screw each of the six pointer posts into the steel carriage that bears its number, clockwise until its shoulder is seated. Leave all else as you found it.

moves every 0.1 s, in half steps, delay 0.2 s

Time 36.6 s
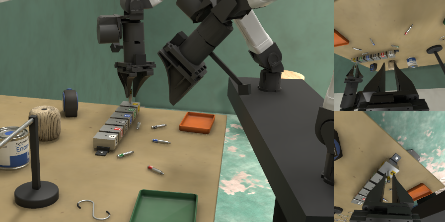C518 R481599583514598486583496555018 L507579508443580519464497407023

hold
R497496497501548503482
R496496489503598503500
R496496498506626502500
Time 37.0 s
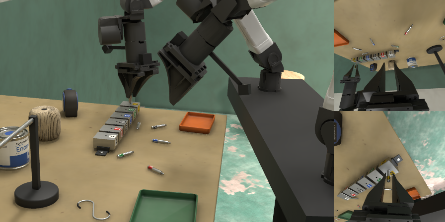C518 R481599582514598485584496553010 L507579508443580519464497407023

R498496506506628502500
R497496501506626502500
R497496501504628502500
R497496501504628502500
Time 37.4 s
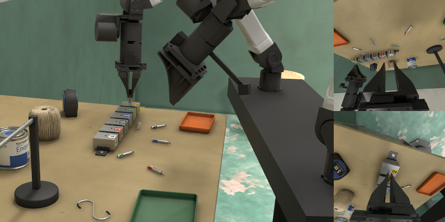C518 R480599583500599483598496480007 L507579508442580519464497407023

R497496501504628502500
R497496501504628502500
R499496502504626502500
R502496501504628500500
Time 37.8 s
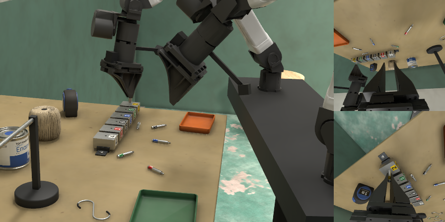C518 R480599583488599492547498412007 L507579508442580519464497407023

R506496502505630498500
R506494502505628498500
R504494502506628501500
R504496502506628501500
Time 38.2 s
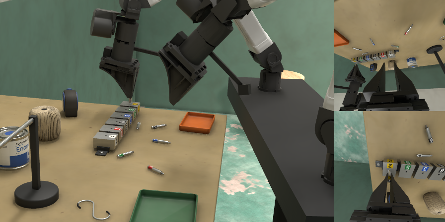C518 R480599583488599507462501408007 L507579508442580519464497407023

R504496500504626500500
R505494493504626500500
R504494491504610500511
R499494497502528501500
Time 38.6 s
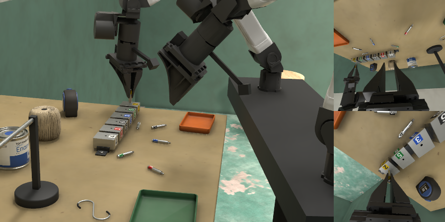C518 R480599583499599517405504470007 L507579508442580519464497407023

R493494501497438503500
R492494494494386504500
R497494488494372504500
R499494493495372502500
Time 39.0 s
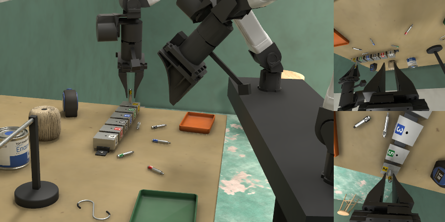C518 R481599583499599517404504473018 L507579508442580519464497407023

R500496496495370502500
R500496496495370502500
R500496496495372502500
R504496495494372499500
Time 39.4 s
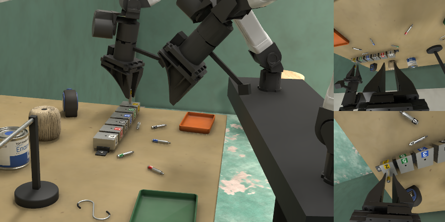C518 R480599582487599505470501405018 L507579508442580519464497407023

R508496497494372498500
R505496498494372499500
R502496496493374501500
R500496496493372501500
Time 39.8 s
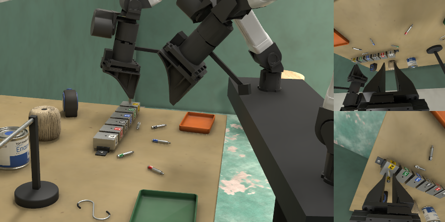C518 R481599582491599491554497416018 L507579508442580519464497407023

R502496494494370499500
R502494494494372499500
R500494496493372501500
R496494500493376501500
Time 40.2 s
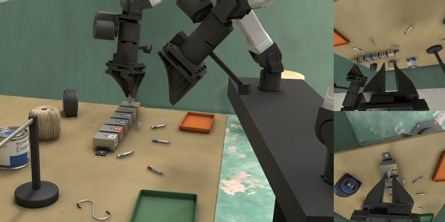C518 R482599582502599484597495477018 L507579508442580519464497407023

R496494505493392501482
R495494496497470503500
R496494489499560502500
R496494498504612502500
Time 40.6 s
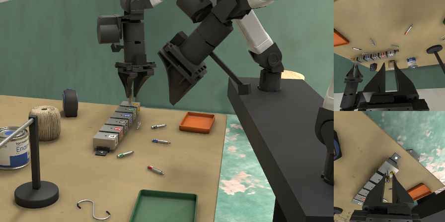C518 R481599582512598485588496548007 L507579508442580519464497407023

R493494506506628502500
R495494502506630502500
R496494500504630502500
R496494500504628502500
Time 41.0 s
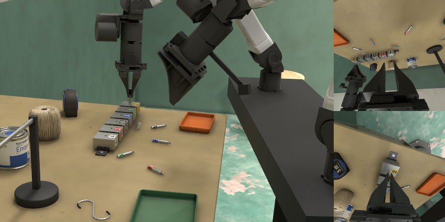C518 R480599583501599484598496480007 L507579508442580519464497407023

R497494501504628502500
R497494501504630502500
R497496501504630502500
R499496502504628500500
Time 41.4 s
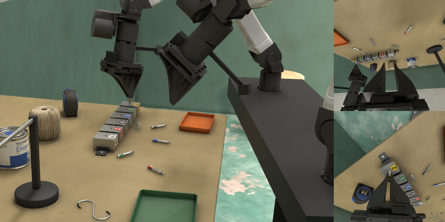C518 R480599583488599494537499407007 L507579508442580519464497407023

R504494502506628501500
R504494502506628501500
R504496502504628500500
R504496502504628500500
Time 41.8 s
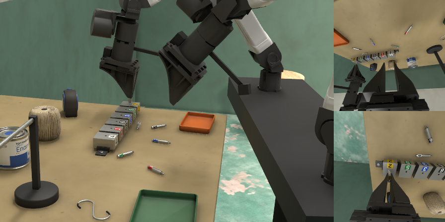C518 R480599583488599507462502407007 L507579508442580519464497407023

R504494500506626501500
R506494496506626501500
R505494493504608500511
R501494498500528500500
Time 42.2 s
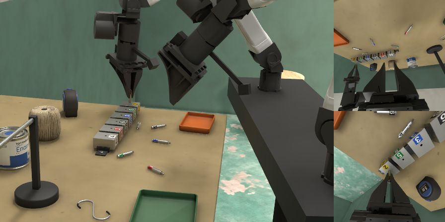C518 R481599583499599517405504470007 L507579508442580519464497407023

R495494502497438503500
R493494495494386504500
R496494489494370504500
R498496495495370502500
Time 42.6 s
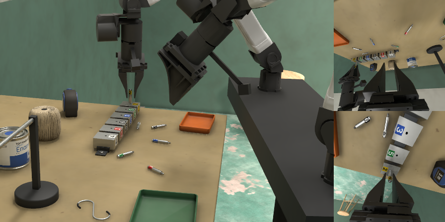C518 R480599582497599516407503463018 L507579508442580519464497407023

R500496496495370502500
R500496496495372502500
R501496494495370502500
R504496495496370500500
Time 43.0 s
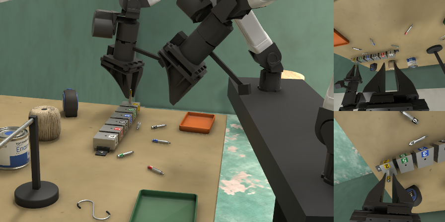C518 R480599582488599507459501409018 L507579508442580519464497407023

R505496498494372498500
R503496497494372499500
R502496496493372501500
R498498495493372501500
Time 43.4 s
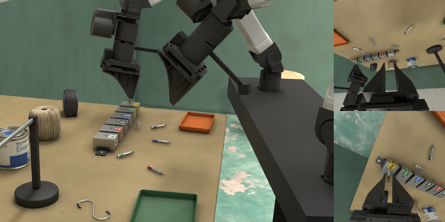C518 R481599582491599491554497416018 L507579508442580519464497407023

R502498496494372499500
R502496494494370499500
R500496496493374501500
R497496501493376501500
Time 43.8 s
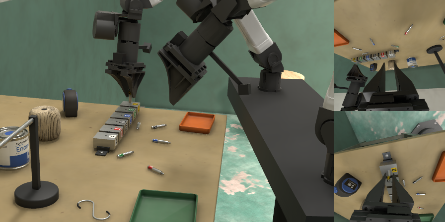C518 R481599583501599484597495477018 L507579508442580519464497407023

R498496506494384499500
R501496503496420500500
hold
R498496504500494500500
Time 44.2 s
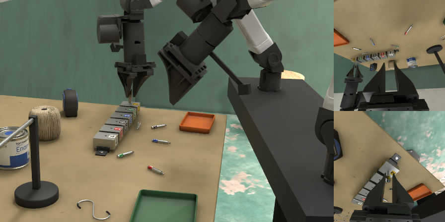C518 R481599583515598486583495556018 L507579508442580519464497407023

hold
hold
R490496502501550503482
R489496500503600503500
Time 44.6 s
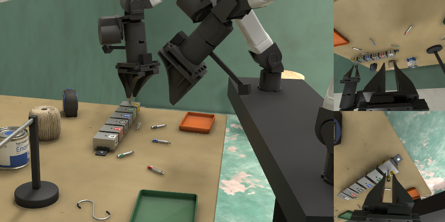C518 R482599583516598487579495561018 L507579508442580519464497407023

R493496501506628502500
R494496504507630503500
R496498505506630502500
R496496505506628502500
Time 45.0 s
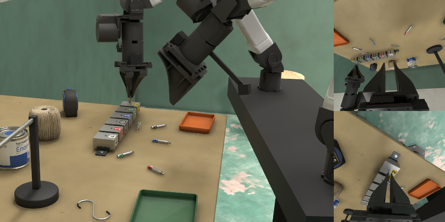C518 R481599582504598482600496501007 L507579508442580519464497407023

R498496504506628501500
R498496504506628501500
R498496504504628502500
R499496502504626502500
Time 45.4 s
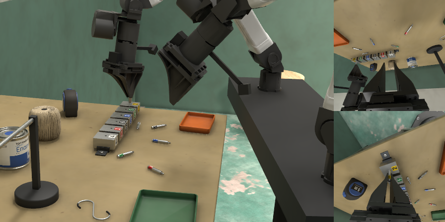C518 R480599583489599490556498417007 L507579508442580519464497407023

R503496503504628500500
R506496502505628498500
R506496502505628498500
R506496501505628498500
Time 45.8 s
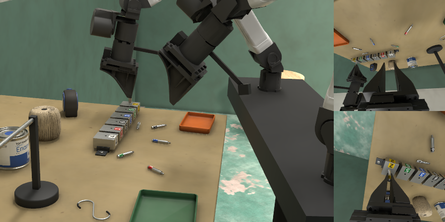C518 R480599583486599503483501401007 L507579508442580519464497407023

R506496501506630501500
R504496500506628501500
R506496496504626500500
R506496492503610499511
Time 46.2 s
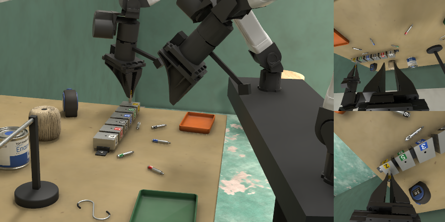C518 R480599583495599516413504450007 L507579508442580519464497407023

R499496497500528500500
R494496499497440503500
R492496494494386504500
R497496488495372502500
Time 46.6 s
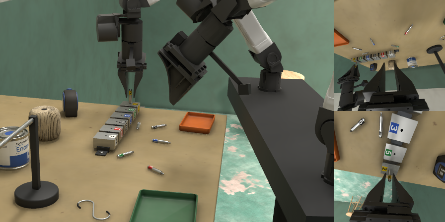C518 R481599583501598517401504483018 L507579508442579519464497407023

R500496491495368502500
R500496491495370502500
R498498495495372502500
R502498496496370500500
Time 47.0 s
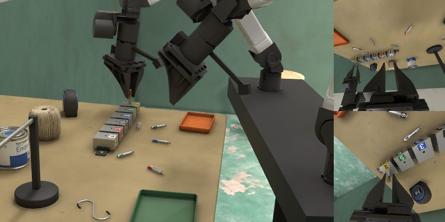C518 R480599582490599510441502420018 L507579508442579519464497407023

R504498495494372499500
R506498496494372498500
R506498496494372499500
R503498497494372499500
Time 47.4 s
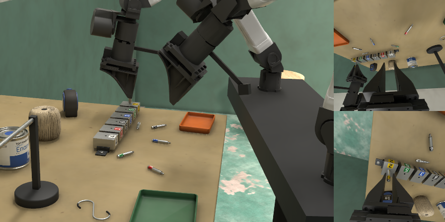C518 R481599582488599496524499403018 L507579508442579519464497407023

R502498496493372501500
R503498497494370499500
R504498495494372499500
R505496498492372499500
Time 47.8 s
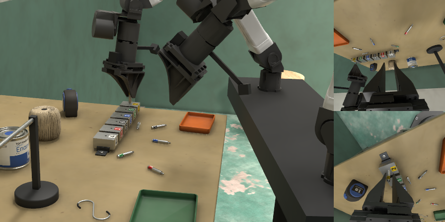C518 R481599582497599485590496456018 L507579508442579519464497407023

R501496503494374499500
R500496504494390499482
R497496497497472501500
R496496489501560503500
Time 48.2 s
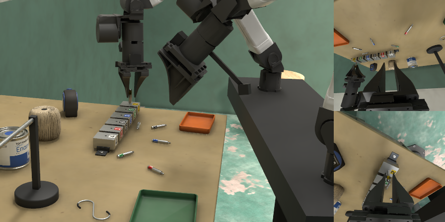C518 R481599583512598485592495540018 L507579508442579519464497407023

R496496500504614502500
R495496507506626502500
R497496503506628502500
R497496503504630502500
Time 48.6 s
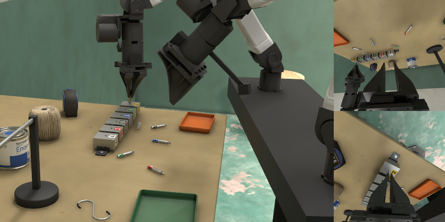C518 R481599583502599483600496491007 L507579508442579519464497407023

R497496503504628502500
R497496501504628502500
R499496502504626502500
R499496502504628502500
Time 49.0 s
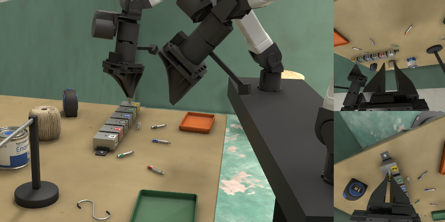C518 R480599583491599489565498424007 L507579508442579519464497407023

R503496503504628500500
R506496502505628498500
R506496502507626499500
R506494502506628501500
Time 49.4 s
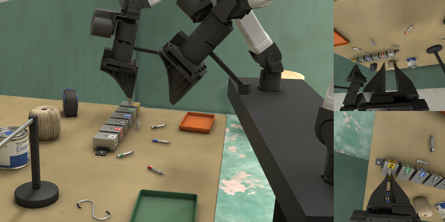C518 R480599583487599505472501404007 L507579508442579519464497407023

R506494502506626501500
R506494501504626500500
R506494496504626500500
R506494492504608500511
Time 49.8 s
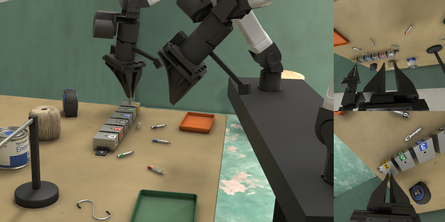C518 R480599583495599515413504450007 L507579508442579519464497407023

R501494498502528501500
R496494500497438503500
R493494495495386502500
R498494488495374502500
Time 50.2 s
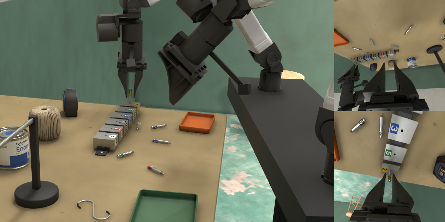C518 R481599583503598518400504492018 L507579508442579519464497407023

R499494493495370502500
R496494494492370503500
R498496495493372501500
R500496496495370502500
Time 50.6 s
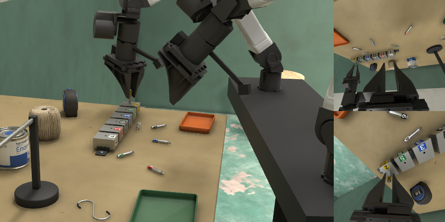C518 R480599582490599510441502420018 L507579508442579519464497407023

R502496494495374502500
R503496497494372499500
R505496498494374499500
R503496497494372499500
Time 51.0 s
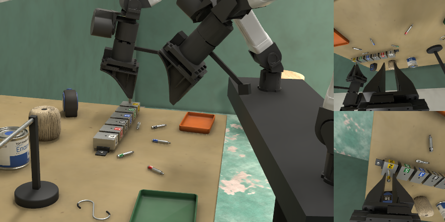C518 R481599582488599494534498406018 L507579508442579519464497407023

R501496494493372501500
R502496496493370501500
R502496496493374501500
R503496497494376499500
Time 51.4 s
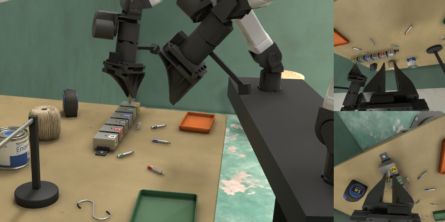C518 R481599582498599485590496457018 L507579508442579519464497407023

R504496502494376499500
R501494507494382499500
R501494503496422500500
R501494503498468499500
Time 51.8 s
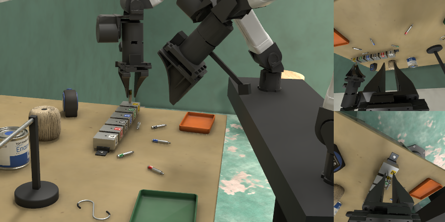C518 R481599583513598486587495549018 L507579508442579519464497407023

hold
hold
R493494501501550503482
R489494500503600503500
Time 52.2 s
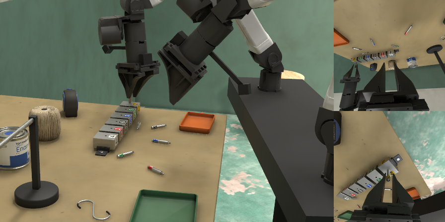C518 R482599583516598487579495561018 L507579508442579519464497407023

R494494504506626502500
R494494504508630501500
R496494505508630501500
R496494505506630501500
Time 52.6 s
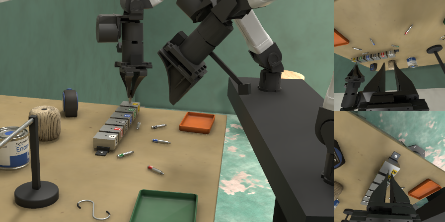C518 R481599582505598482600496502007 L507579508442579519464497407023

R498494506506630502500
R498494504506630501500
R498494504504630500500
R501494503504628500500
